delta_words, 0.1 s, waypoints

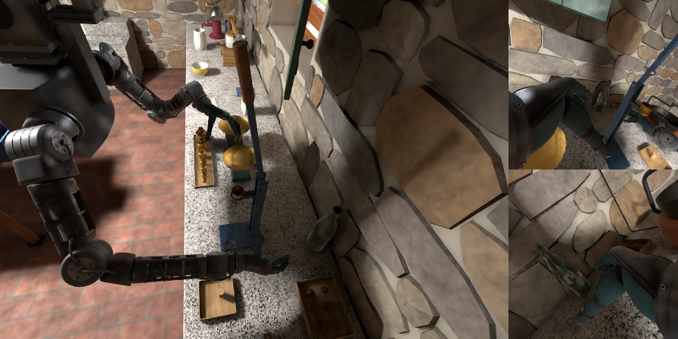R 142 818 333, 59 34 73, 78 0 -63, 96, tips 15 -9 124, 21 102 125, 4 102 125, -13 103 122. L -73 602 684, 17 61 -78, -98 15 -10, 96, tips 15 12 123, 21 -106 124, 4 -106 125, -13 -107 122. Base. Camera 962, 6 75 66, 100 -8 0

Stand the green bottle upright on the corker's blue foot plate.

R down 1 tipaway 0t500500500i500500500m500500500r500500500 L down 1 tipaway 0 B579505488
